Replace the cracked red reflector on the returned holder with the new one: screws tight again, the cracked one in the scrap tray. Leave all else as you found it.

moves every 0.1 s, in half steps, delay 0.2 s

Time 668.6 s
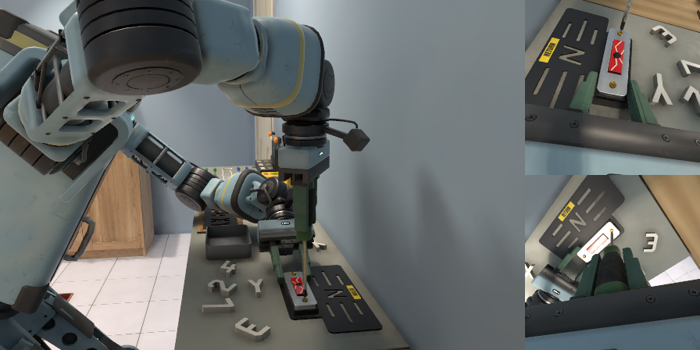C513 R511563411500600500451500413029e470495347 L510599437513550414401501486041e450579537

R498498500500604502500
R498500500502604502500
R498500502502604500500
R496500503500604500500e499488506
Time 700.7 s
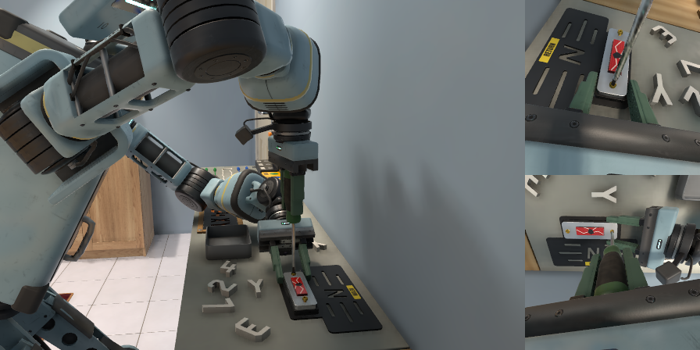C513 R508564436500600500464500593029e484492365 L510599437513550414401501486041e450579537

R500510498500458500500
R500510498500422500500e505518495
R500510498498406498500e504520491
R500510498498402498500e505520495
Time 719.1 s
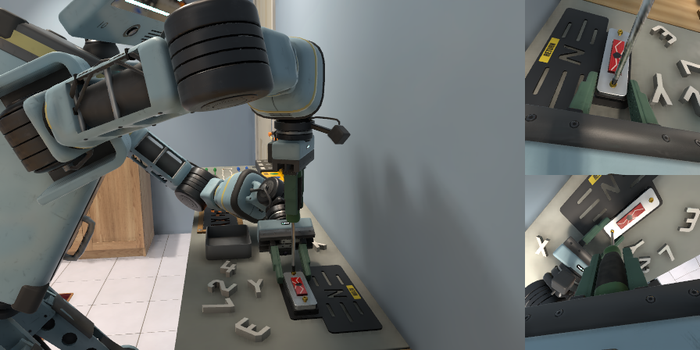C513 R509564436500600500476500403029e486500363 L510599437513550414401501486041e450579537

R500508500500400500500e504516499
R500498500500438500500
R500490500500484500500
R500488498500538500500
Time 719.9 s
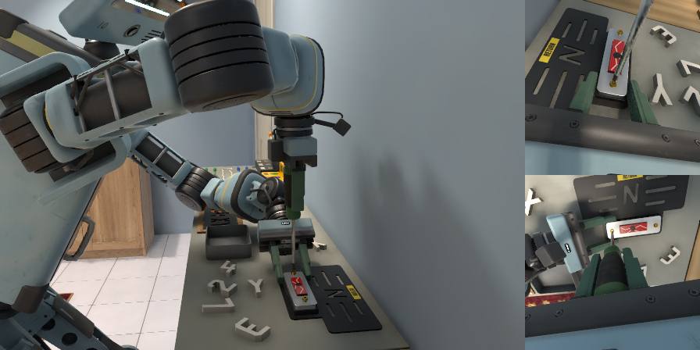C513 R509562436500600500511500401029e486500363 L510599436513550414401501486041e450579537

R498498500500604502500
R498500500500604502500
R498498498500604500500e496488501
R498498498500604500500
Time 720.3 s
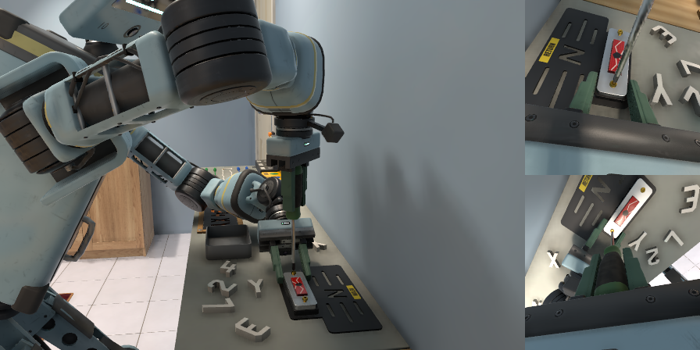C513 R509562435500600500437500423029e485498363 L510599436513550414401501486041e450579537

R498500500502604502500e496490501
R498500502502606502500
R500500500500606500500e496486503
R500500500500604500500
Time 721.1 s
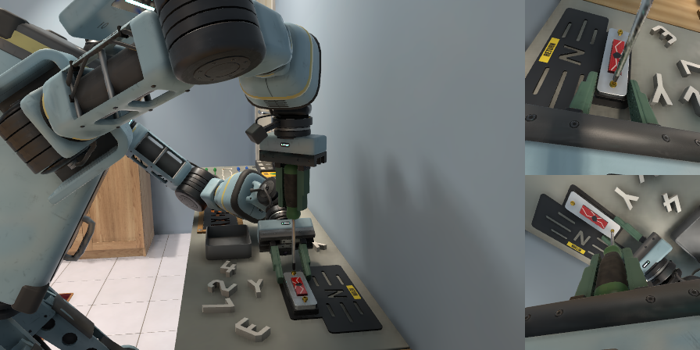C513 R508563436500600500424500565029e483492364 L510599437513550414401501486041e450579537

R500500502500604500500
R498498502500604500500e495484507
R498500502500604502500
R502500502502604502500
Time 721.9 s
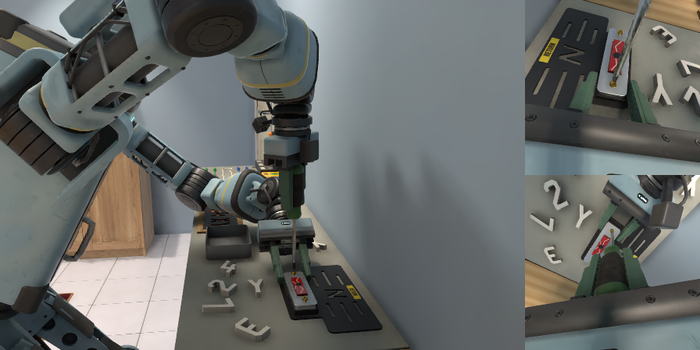C513 R508562436500600500567500575029e481484368 L510599436513550414401501486041e450579537

R498518500500520500500e508512499
R500514500e508516497
Re504510497
hold
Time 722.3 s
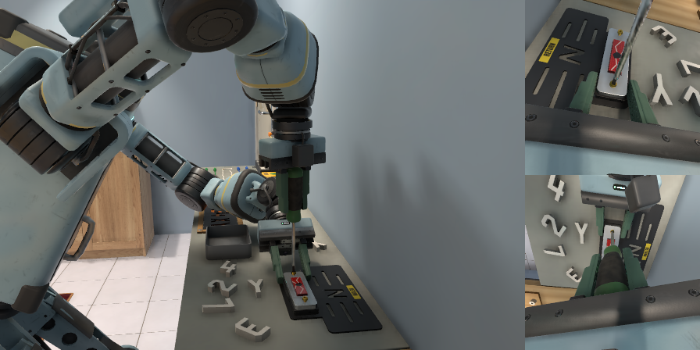C513 R508564436500600500589500545029e481483369 L510599437513550414401501486041e450579537

hold
R500508500500456500500
R500508498500412500500
R500508498500396500500e508526486
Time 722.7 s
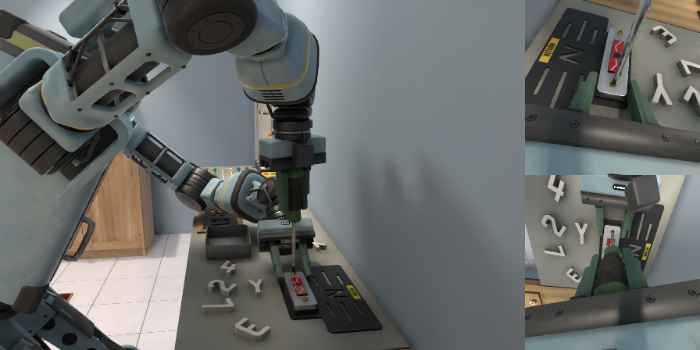C513 R508564436500600500587500549029e482484369 L510599437513550414401501486041e450579537

R498510498500394498500e508528486
R497508496500394498500e506524489
R499508496500392500500e506524491
R501508496500392500500e504520491
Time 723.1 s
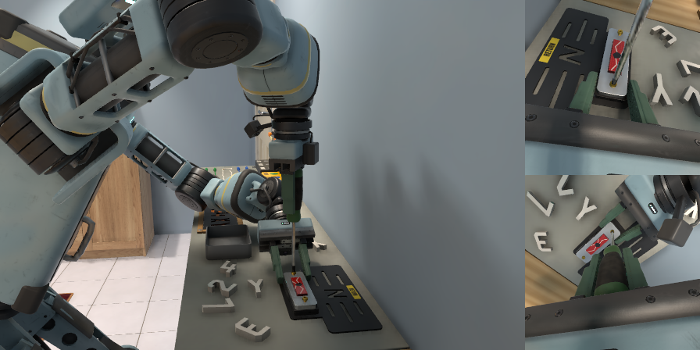C513 R508564436500600500528500596029e483487367 L510599437513550414401501486041e450579537

R499508496500394498500e504522491
R501508496500394498500e504522491
R501508496498394498500e505520493
R502508498498394498500
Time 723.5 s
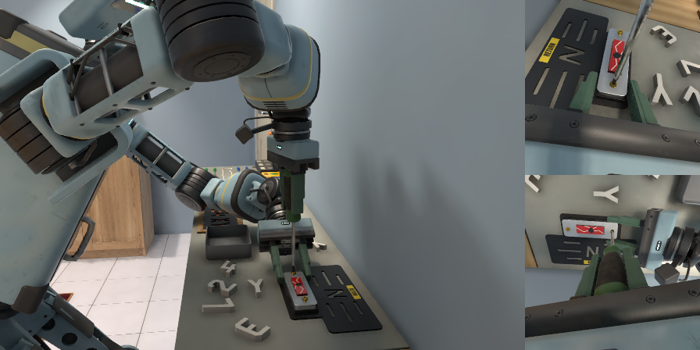C513 R508564436500600500451500587029e483491365 L510599437513550414401501486041e450579537

R502508498498394498500
R504508497500392498500e506520497
R504508497500392500500e505522493
R504510497500394500500e503516493
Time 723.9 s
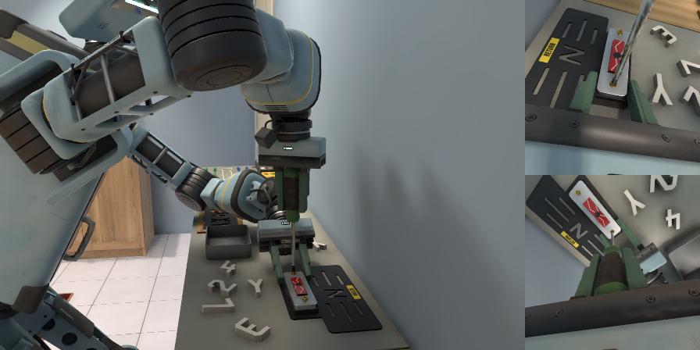C513 R508564436500600500404500526029e484494364 L510599437513550414401501486041e450579537

R502510500500394498500e504514497
R502510500500394498500e506520497
R504508499500394498500e506520499
R504510499500394498500e504516497
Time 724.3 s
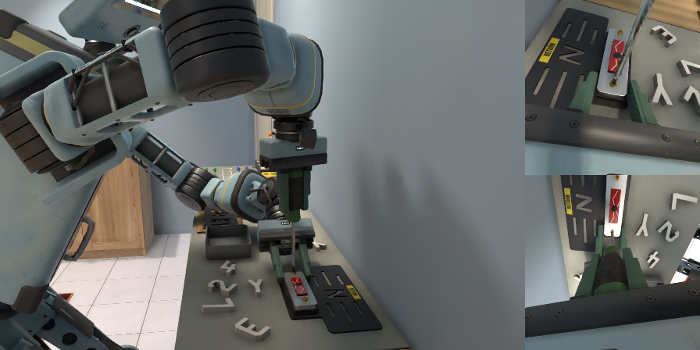C513 R509564435500600500414500449029e485497363 L510599437513550414401501486041e450579537

R502510500500394498500e504514501
R502510502500392498500e504514499
R502510502500392498500e504514499
R500510502500394498500e504514499
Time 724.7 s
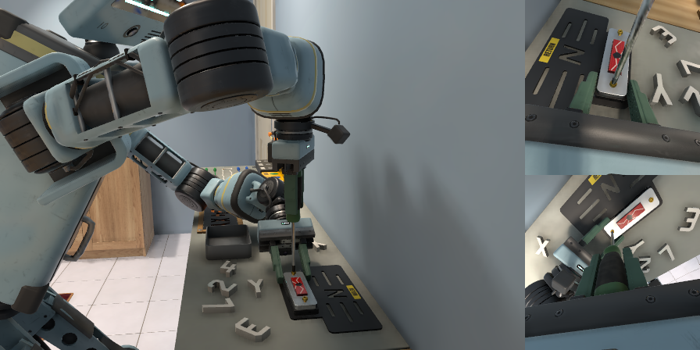C513 R509564436500600500476500403029e486500363 L510599437513550414401501486041e450579537

R500508500500402498500e502510498
R500500500500438500500e502508498
R500490500500484500500
R500488498500538500500
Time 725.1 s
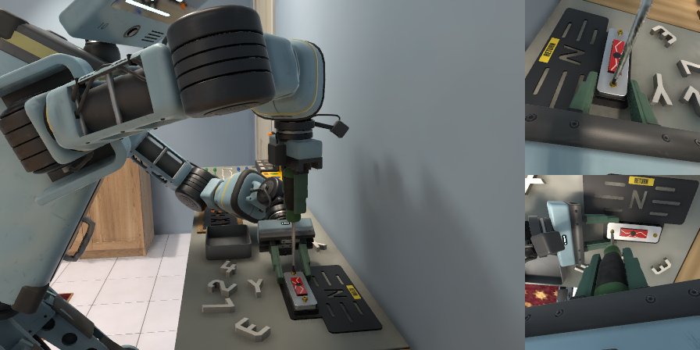C513 R509564436500600500546500411029e486502363 L510599437513550414401501486041e450579537

R500494498500582500500
R500498498500600502500e496488501
R500500498502604502500
R500500498502604502500e496492499
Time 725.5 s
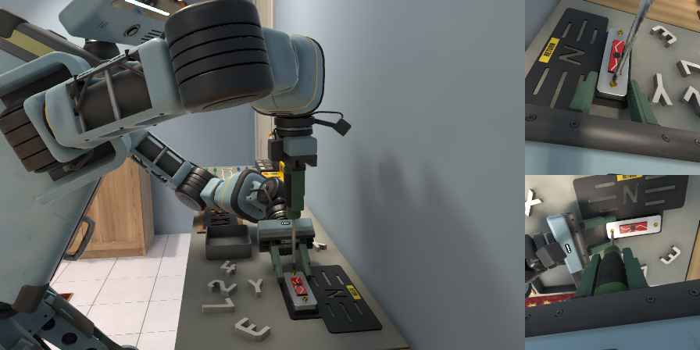C513 R509562436500600500510500401029e486500363 L510599436513550414401500486041e450579537

R500498498500604500500
R500500500500604500500e498490502
R498500500500604502500
R498500498502604502500
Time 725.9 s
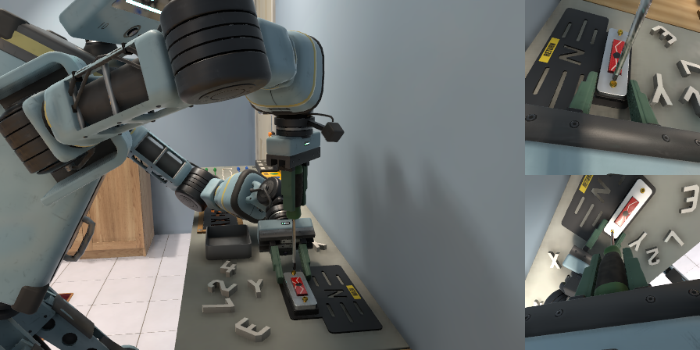C513 R509562435500600500436500423029e485498363 L510599436513550414401500486041e450579537

R498498500502604500500e496490501
R496500501500604502500
R498500500500604502500
R500500500500604502500e496488503
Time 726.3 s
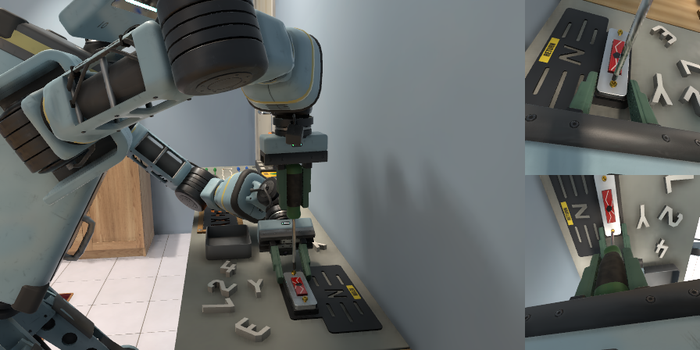C513 R509562435500600500400500492029e484495363 L510599437513550414401501486041e450579537

R498500502502604500500
R498500502500606500500
R498498502500604502500e497484507
R500498502502604502500
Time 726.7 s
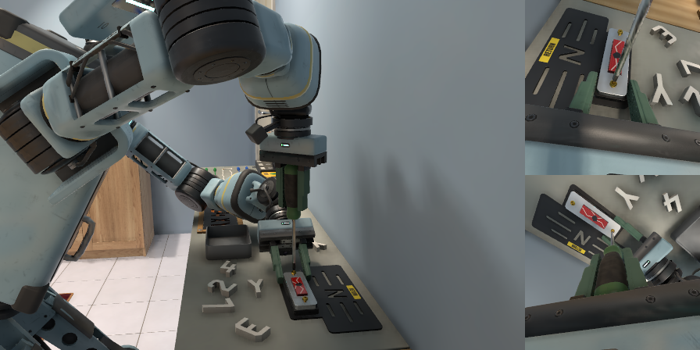C513 R508563435500600500424500565029e483492364 L510599437513550414401500486041e450579537

R500500502502604502500
R500500502500604502500e496482509
R500500502500604500500
R500500502500604500500e496484509
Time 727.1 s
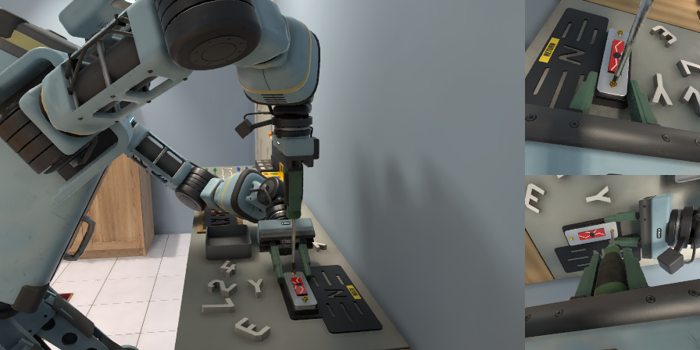C513 R508562436500600500494500600029e482488366 L510599436513550414401501486041e450579537

R500498502500604502500
R502500502500604502500
R502500502500598502500e496482511
R500510500502560500500
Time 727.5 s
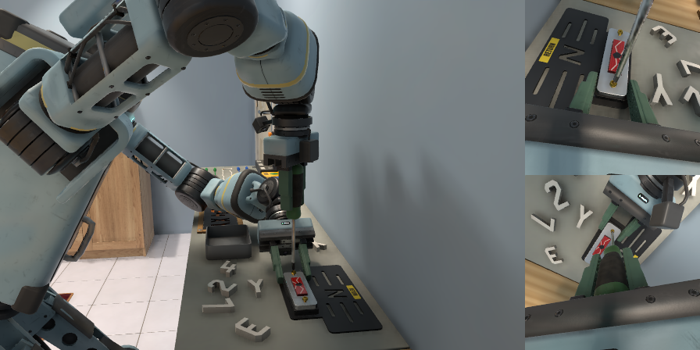C513 R508562436500600500567500574029e481484368 L510599436513550414401500486041e450579537

R500518500500520500500e508514497
R500514500
hold
hold
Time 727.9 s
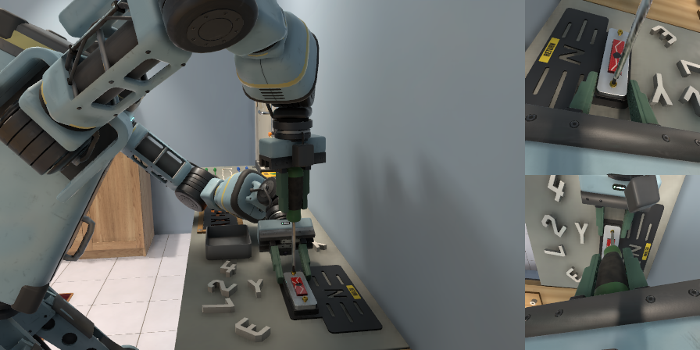C513 R509564436500600499589500545029e481483369 L510599437513550414401501486041e450579537

R500508498500458500500
R500508498500414500500
R497506496500398500500e505524485
R497506496500398498500
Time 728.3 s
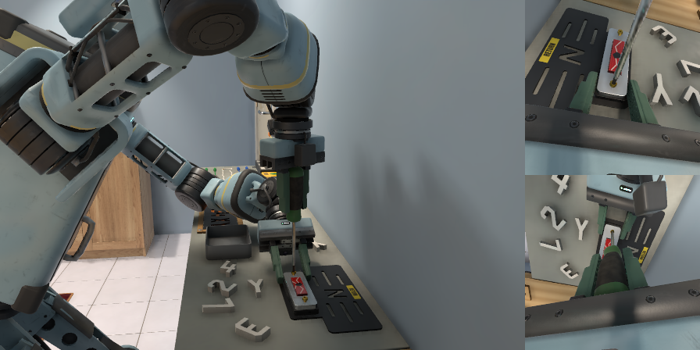C513 R508564436500600499578500563029e482484369 L510599437513550414401501486041e450579537

R499504496500398498500
R500504498498396500500e508526490
R500504498498396500500
R499504496500396498500
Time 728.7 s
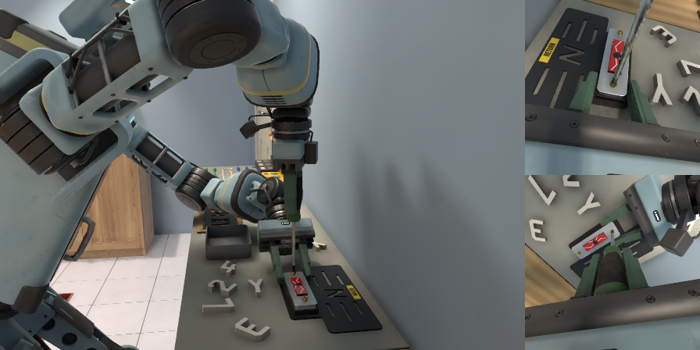C513 R508564436500600500513500599029e482488367 L510599437513550414401501486041e450579537

R501504496500396498500
R501504496500398500500e505520493
R502504498498398498500
R502504498498396498500e505518495
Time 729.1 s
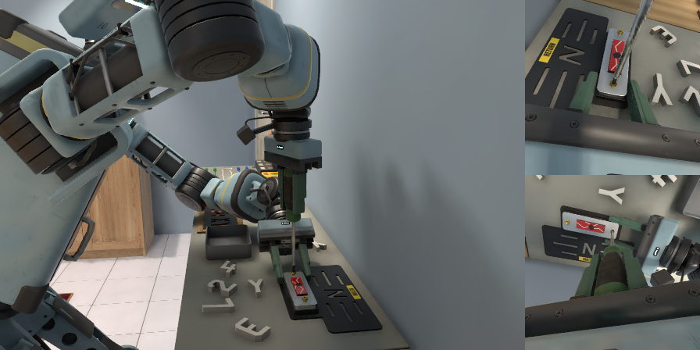C513 R508564436500600500440500580029e483491365 L510599437513550414401501486041e450579537

R502504498500396498500
R504504497500398498500
R504504497500398498500e503516495
R504504499498396498500
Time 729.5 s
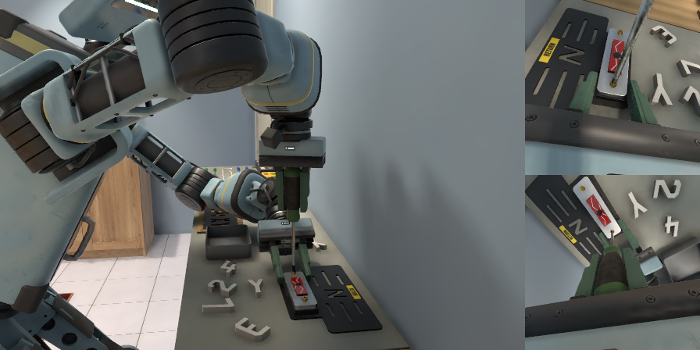C513 R508564435500600500401500515029e484495364 L510599437513550414401501486041e450579537

R502504500498396498500e503514495
R502504500498398498500
R502504500500398500500e503516495
R502504500500396500500
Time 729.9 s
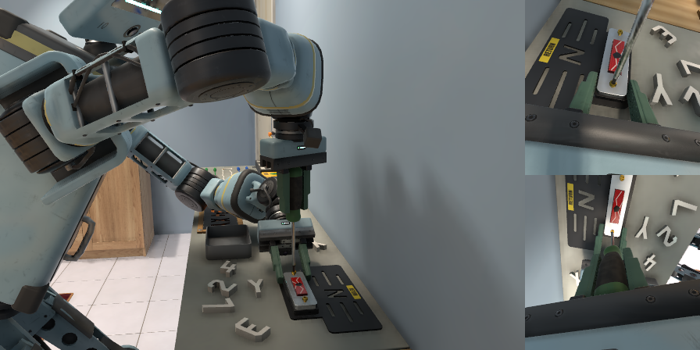C513 R509564435500600500418500442029e485497363 L510599437513550414401501486041e450579537

R502504500498396498500
R502504500498396498500e504512499
R500504502498396498500
R500502500500404498500e504514501
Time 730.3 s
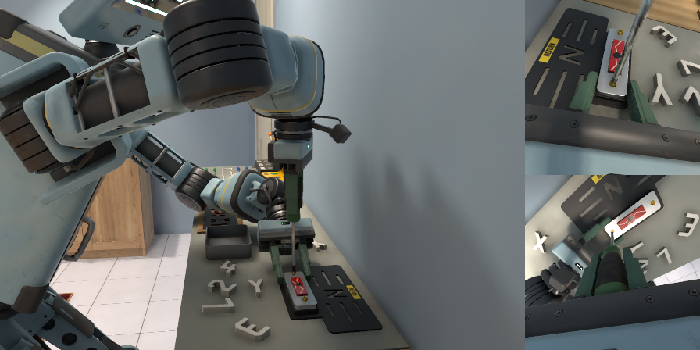C513 R509564436500600500482500402029e485499363 L510599437513550414401501486041e450579537

R500496500500440500500
R500490500500478500500
R500490500
hold
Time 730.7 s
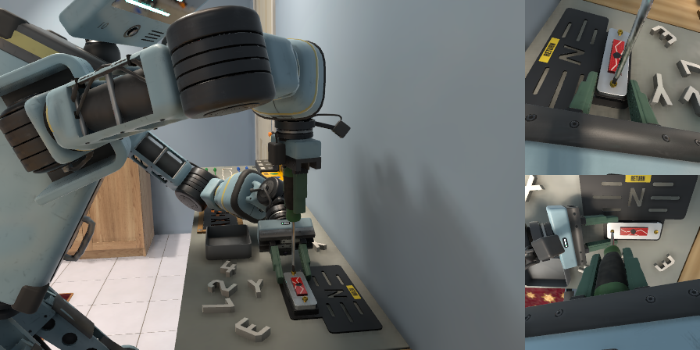C513 R509563436500600500536500407029e486502362 L510599436513550414401500486041e450579537

hold
R500480498 L500500500500500500514
R501462492 L500500498502500502500
R500464464507500495500 L501496486511500502500
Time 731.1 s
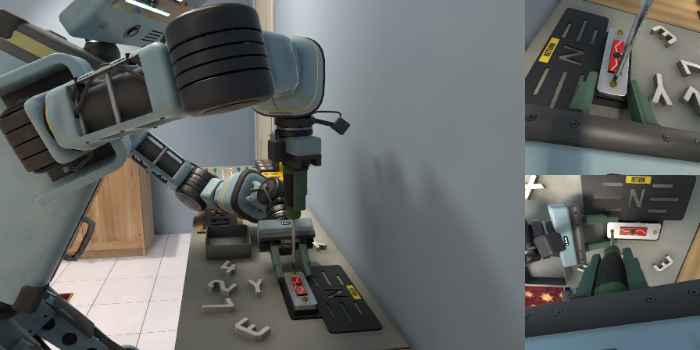C513 R509562436500600500537500407029e486501362 L510599436513550414401501486041e450579537

R500478433512500490500 L505492471519500503500
R499486413516500487500e431536407 L505492459525500502500
R500490407516502487500e421546409 L505494459527500503500
R500492407516502487500e412548416 L504496465523500504500
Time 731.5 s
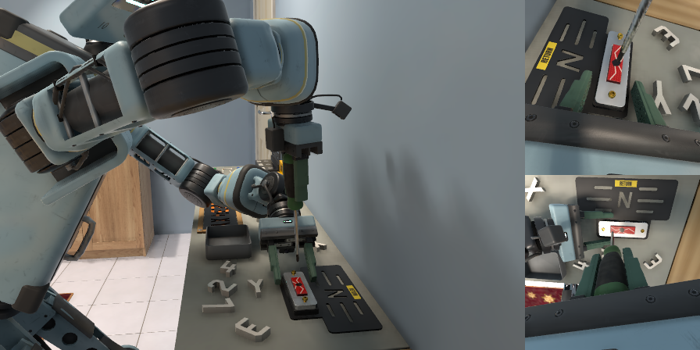C513 R509555426505600507537504407029e479501353 L511598432512558420401500486055e454576534

R498492409516500487500 L503498473519500503500
R500490409516500487500 L501498484512500500500
R498492409516500487500 L501498494504500499476
R499492413516500487500
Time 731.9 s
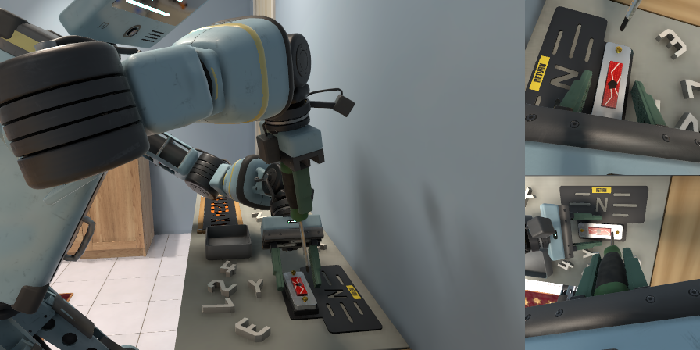C513 R509553406515597520537513408029e459512334 L512597425510570430401500486055e460567524

R498492421514500487500
R499494439510500490500
R501496459505500495500
R500498480502500498500
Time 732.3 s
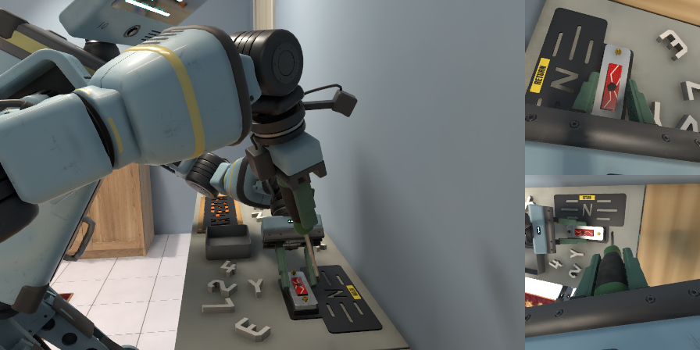C513 R508552388524592532539521410029e439524325 L512597425510571430401500486037e460566522

hold
R500500500
hold
hold
L498494500
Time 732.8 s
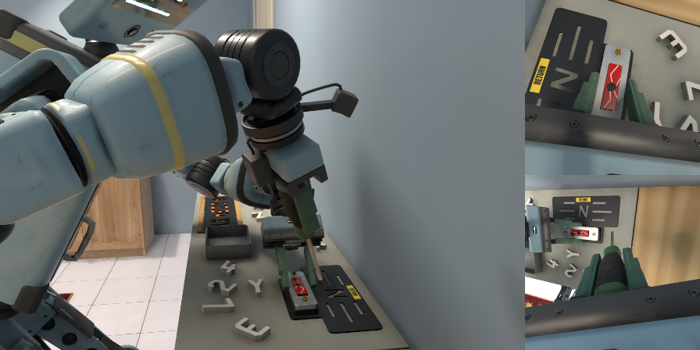C513 R509552384526591533540521411029e434527324 L512597425510571430401500486037e460566522

L498486500
L500480500
L500482500
hold
L502496500
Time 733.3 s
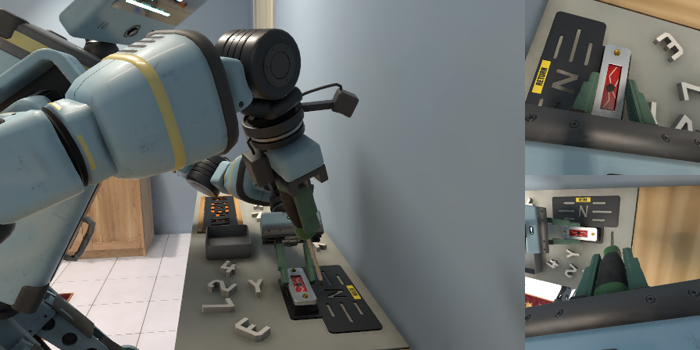C513 R509552384526591533540521411029e435527324 L512594425510571430401500486037e461565523

hold
hold
hold
L498478500e502498498
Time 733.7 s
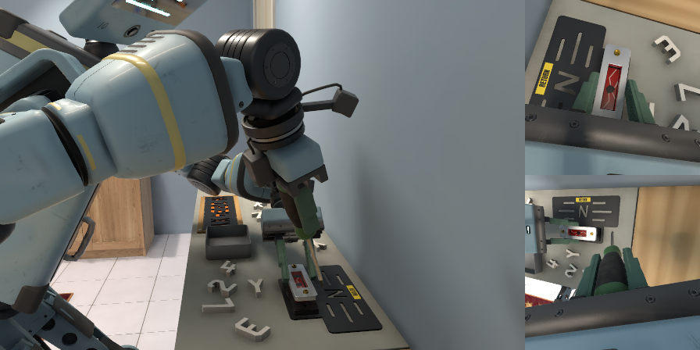C513 R509552384526591533540521411029e435527324 L512593425510571430401500486037e461564523

L498458502
L496448509
L492450522
L483468552
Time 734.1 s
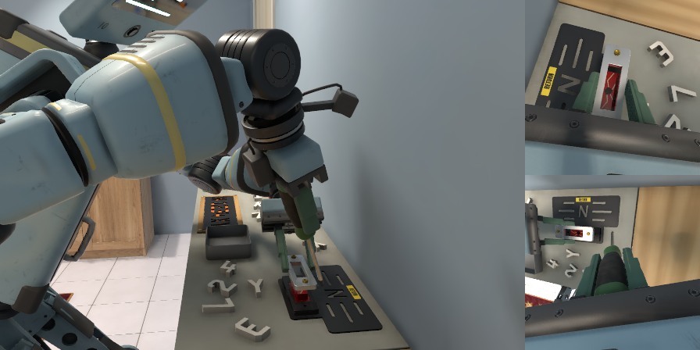C513 R509552384526591533540521411029e435527324 L512587425510571430401500486037e462563523

L472490582
L467500597
L465502602500502500500
L465502600
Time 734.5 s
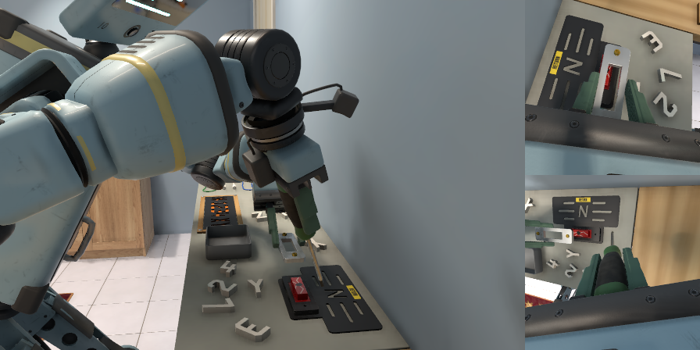C513 R509552384526591533540521411029e435527324 L507581438510571430401501486037e462564534

L463502600
L463502602
L465502602
L465502602500502502500
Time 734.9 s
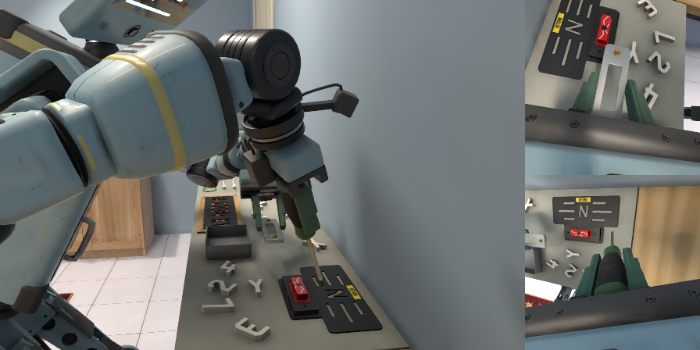C513 R509552384526591533540521411029e435527324 L499581460510571430401501486037e455568555

L463502602
L463502602
L465500600
L465500600498502500500
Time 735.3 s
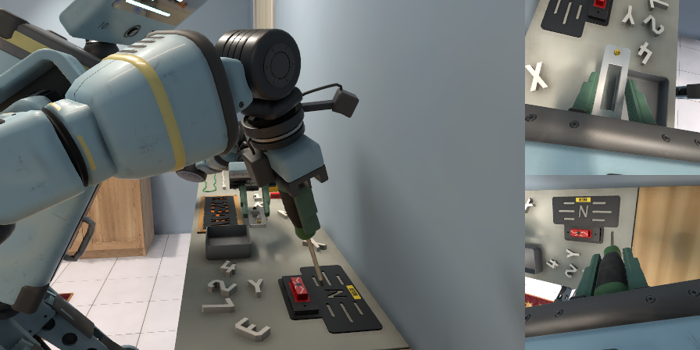C513 R509552384526591533540521411029e435527324 L491581483510571430401500487037e443568574

L465502602
L465502602
L465500600
L465500598
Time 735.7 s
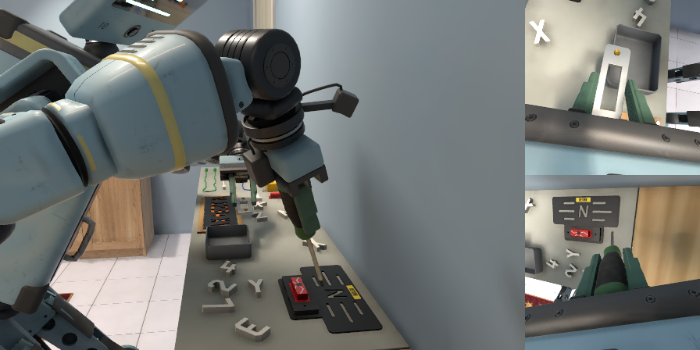C513 R509552384526591533540521411029e435527324 L483581505509571430401500487037e426565590

L466504591500502500500
L475520567
L487538541
L495548519
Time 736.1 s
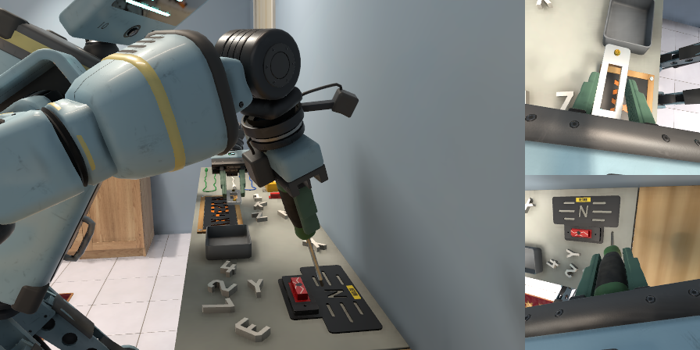C513 R509552384526591533540521411029e435527324 L475581526509571430401501488037e408558602

L499550506
L500548500
L500540498
L500530500
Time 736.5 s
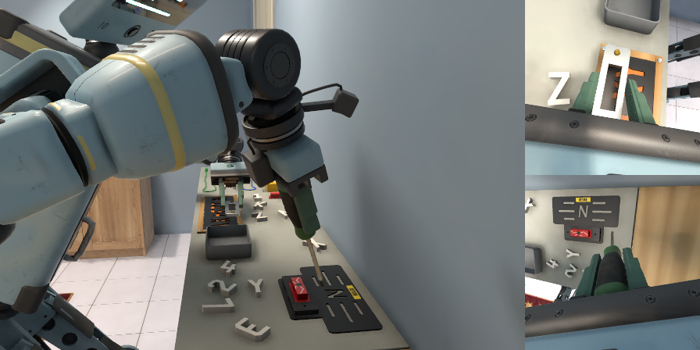C513 R509552384526591533540521411029e435527324 L474592529508571430401500489037e402559603

L500518500500500500519
L500510500
L500504500
hold
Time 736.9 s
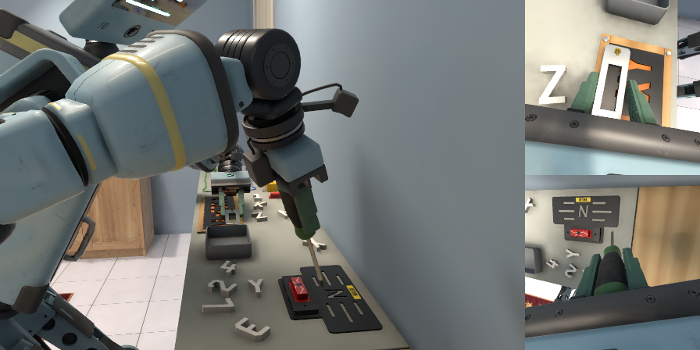C513 R509552384526591533540521411029e435527324 L474597529508571430401500489046e401561602

hold
hold
hold
L500478500
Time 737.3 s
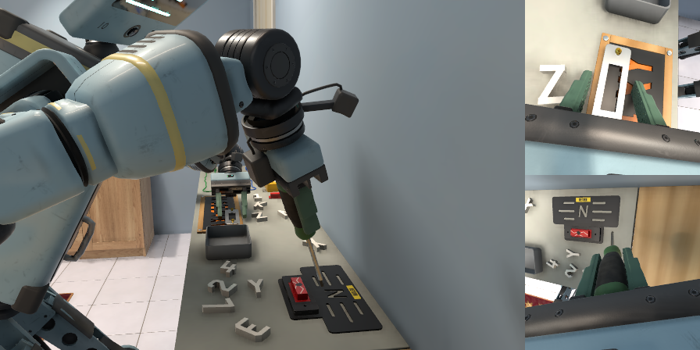C513 R509552384526591533540521411029e435527324 L474598529508571430401500489056e401561601

L501456496
L511452470
L523460437500500500497
L532476415
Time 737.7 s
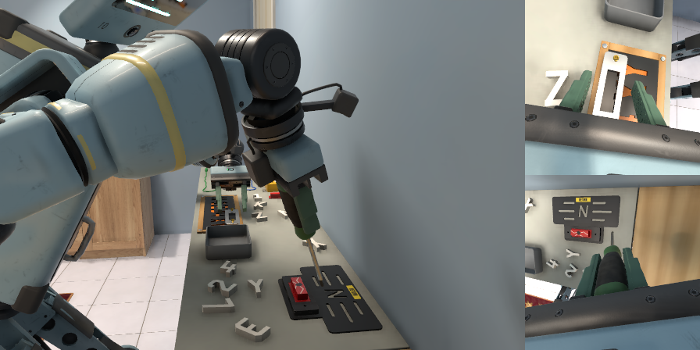C513 R509552384526591533540521411029e435527324 L474592528509571430401501488056e402560602

L536488404500498500500
L537496402
L537498402500498500496
L537498402
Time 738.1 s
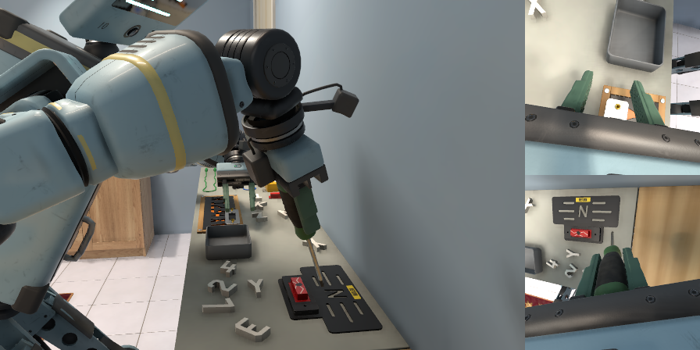C513 R509552384526591533540521411029e435527324 L482587509509571430401500488053e417566595

R500500500502500500500 L535496402
L535496402
L535496402500500500497
L535496402
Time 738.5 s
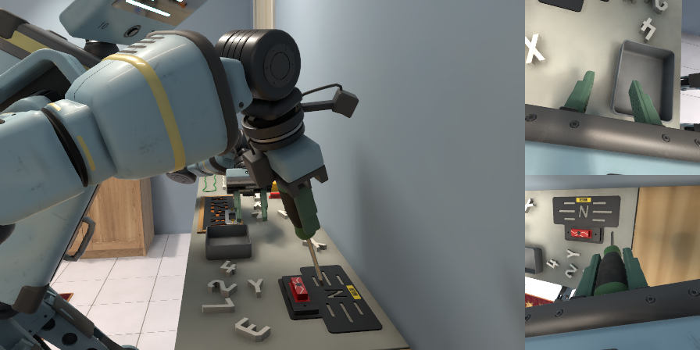C513 R509552384526591534540522411029e434527324 L490587487509571430401500487049e434571580

L535496402500498498500
L535498402
L535498402500498500496
L535496402
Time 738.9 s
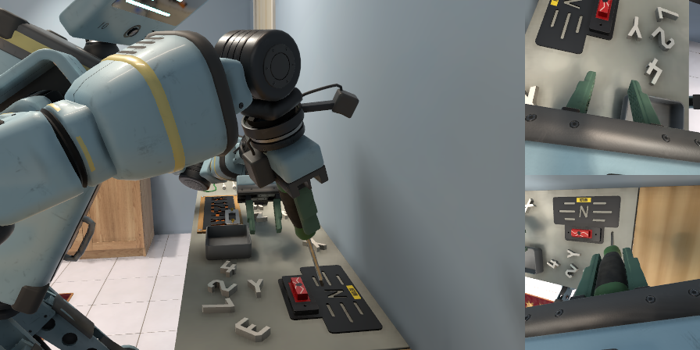C513 R509552384526591534540522411029e434527324 L498586466509571430401500487046e447572563

L537496402
L534498407
L532498415
L525498435
